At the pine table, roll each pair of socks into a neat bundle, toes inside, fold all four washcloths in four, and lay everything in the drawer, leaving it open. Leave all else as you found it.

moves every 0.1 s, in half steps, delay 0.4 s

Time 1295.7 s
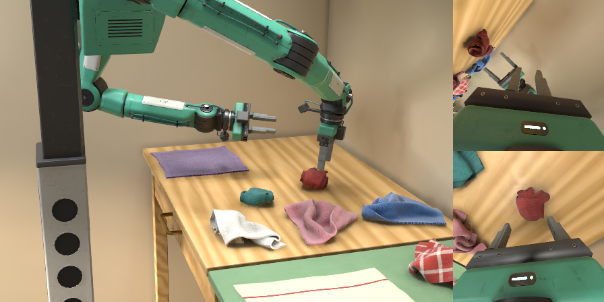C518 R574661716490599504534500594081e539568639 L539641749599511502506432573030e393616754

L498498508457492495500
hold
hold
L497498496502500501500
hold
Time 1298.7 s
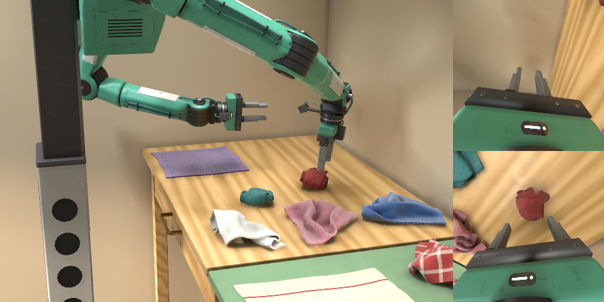C518 R573661716491599504533500594077e540567638 L533634765598504519496600502030e390611774

R474486489498496499496 L498492512428490487500
R474484489498496499500 L498494512426490486500
R475484487501496498497 L499494511426490486500
R475484487501496498500 L497494510428490487500
R474486489498496499496 L497496510428490487500
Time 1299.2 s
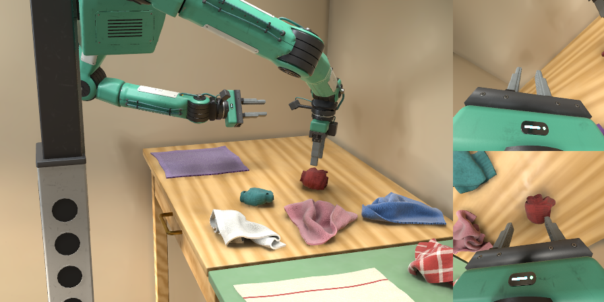C518 R566657713492600503530500595065e542565631 L533632769596506526512578438030e389611771

R474484489498496499500 L498496512426490486500
R474484489501496498496 L498494512426488486500
R474486489501496498500 L496496512429488485500
R474486489499496497496 L496496512429488485500
R474484489498494499500 L498496512427488484500
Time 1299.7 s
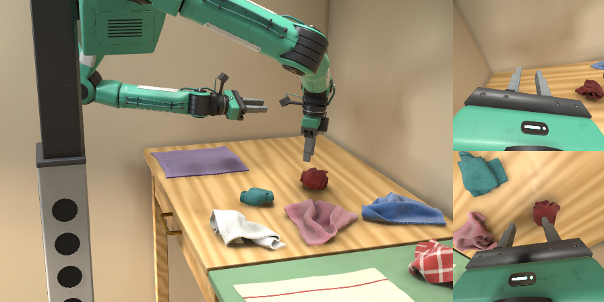C518 R560653710494600502526500597058e543563625 L533631773595512529527518405030e388613763

R476486490 L498496512433488485500e505504482
R485490494500498500500 L499498506460492490500e506502489
L499498502487496495500
hold
hold
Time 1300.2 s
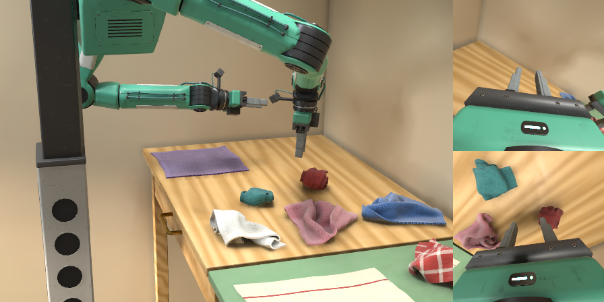C518 R553650708495600502522500597050e544561621 L532631776594518530535452419030e388614755

R488508498501498498500 L499498506472492494500
R477516497499496497497 L498498512441486487500
R471518496499496497500 L499498515429482485500e510506490
R471518498498496499500 L498498512427482484500e509504491
R471520498498496499500 L500498513427482484500e511504488
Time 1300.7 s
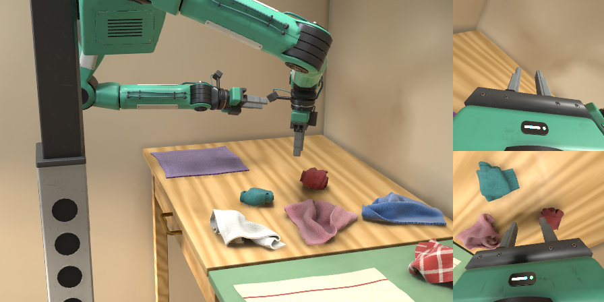C518 R553649707495600502522499598050e544561620 L532631777594518531535445425030e388614754

R471520498501496498496 L500498513429480485500e512506486
R472518497501494498500 L500500513431480486500
R472518497 L501500512431480486500
R471518498499496497500 L501500512428480487500
R471520498499496497497e495506509 L499500511427478488500e518504487
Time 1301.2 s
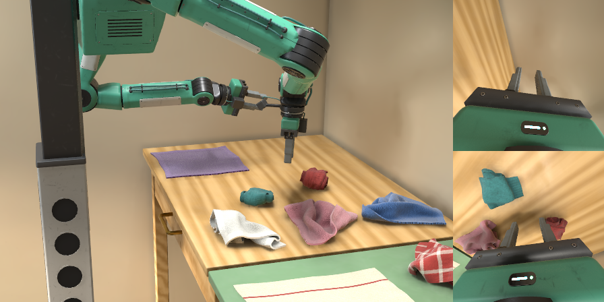C518 R545655707497600501518500598043e543564621 L533631781591525532532407483030e390615750

R471518498499494497500 L499498511429478489500
R471516498 L501500512430478490500
R472518497500496500500 L501502512430478492500
R472518497501496498496 L499502511430478492500e527508483
R471520498499494497500 L499500511429478494500e527506487
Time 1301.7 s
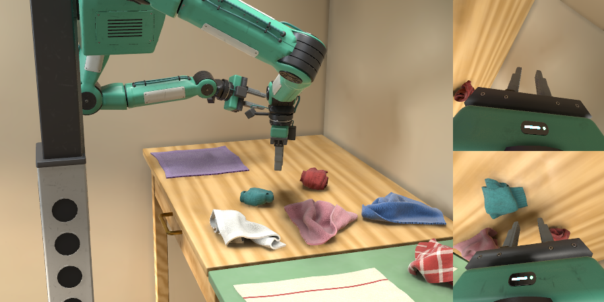C518 R538661707499600500513500599040e541567622 L533631785589536529514419556030e394617745

R473518499 L498500508433480494500e528506485
R485510499 L498498504459488496500
L497498501485496499500
L498498499
hold
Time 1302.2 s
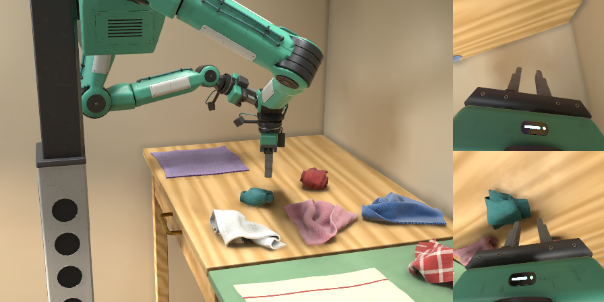C518 R530666706500600500509500600036e539570623 L533632788586546520494471595030e400618740

R496500500500498500500
R491514504497498501500
R486528506496500500500
R486532506494500499500
R490528506493498501500
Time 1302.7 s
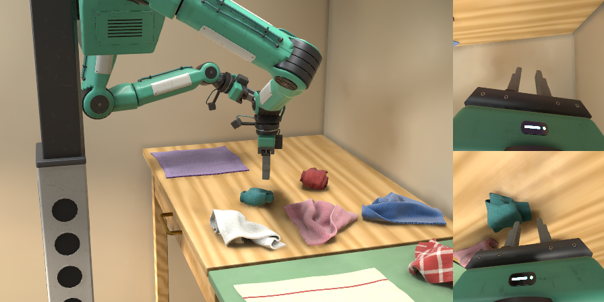C518 R530667706500600500508500600036e539571623 L533632788586547518492477597030e401619740

R494524503495498502500
R496522500496500500500
R499520497496500500500
R498514499496500500500
R498506499
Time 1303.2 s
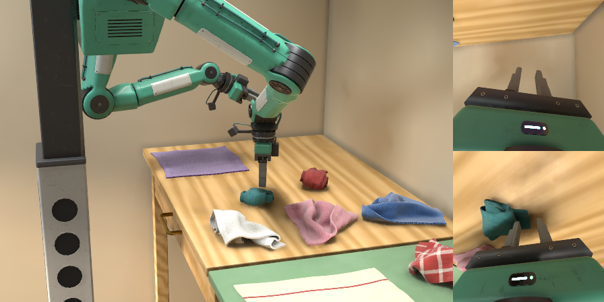C518 R527675708499600494507506600036e536575630 L533632788586547518492477597030e401619740

hold
hold
R499500497
R499502497
R498502499
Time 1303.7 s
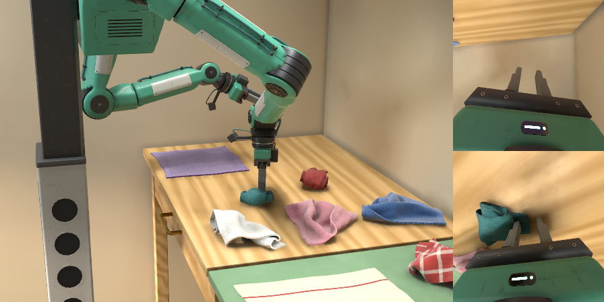C518 R527678708499600491508509599036e534577632 L533632788586547518492477597030e401619740

R498502499
R498504499
R496504498
R496504498
R498504499
R499502497500500500494
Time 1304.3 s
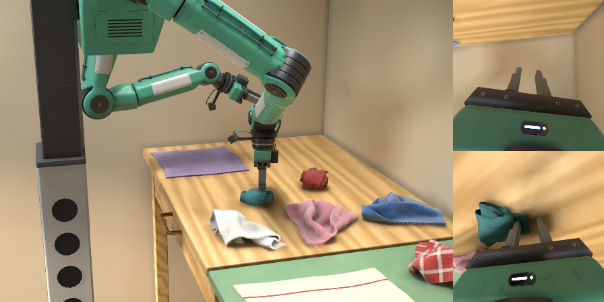C518 R527679708499600491508509599036e534577632 L533632788586547518492477597030e401619740

R499504497
R498504495500500500493
R498502495500500500495
R498502492498500499493
R498502490498500499493
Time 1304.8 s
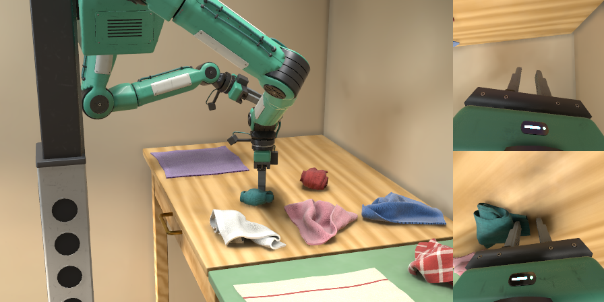C518 R527680707499600492508508599029e534578632 L533632788586547518492477597030e401619740

R498502490500500500493
R498502490500500500493
R498502492498500499494
R499502493
R498502495500500500497
